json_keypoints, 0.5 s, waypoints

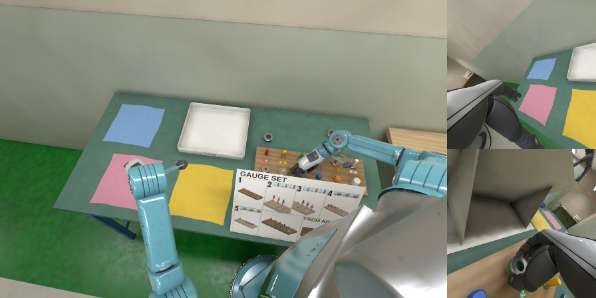R 253 -404 904, 1 0 -100, 54 84 0, 37, tips 14 18 124, 21 69 126, 4 70 125. L 559 83 1191, 0 0 -100, -100 0 0, 96, tips 15 12 123, 21 -106 124, 4 -106 125. Base. Camera 201 138 1834, 35 -38 -86, -75 -66 -2
{"right": {"points": [252.1, -403.4, 1024.4, 237.6, -427.5, 904.3, 268.4, -379.8, 904.4], "thumb": [14.3, 18.1, 124.1], "index": [21.2, 69.2, 125.7], "middle": [4.0, 70.5, 124.9]}, "left": {"points": [558.9, 83.2, 1311.1, 500.8, 83.3, 1191.1, 616.8, 83.3, 1191.0], "thumb": [15.1, 12.0, 123.1], "index": [21.2, -105.6, 124.2], "middle": [4.1, -106.2, 125.3]}, "base": [0.0, 0.0, 0.000]}

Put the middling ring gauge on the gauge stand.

{"right": {"points": [252.0, -403.4, 1008.7, 241.6, -421.1, 888.7, 264.2, -386.3, 888.8], "thumb": [15.3, 35.2, 120.6], "index": [21.0, 56.8, 122.7], "middle": [4.6, 65.3, 123.1]}, "left": {"points": [558.9, 83.3, 1311.1, 500.8, 83.4, 1191.2, 616.8, 83.3, 1191.0]}, "base": [0.0, -0.1, 0.000]}
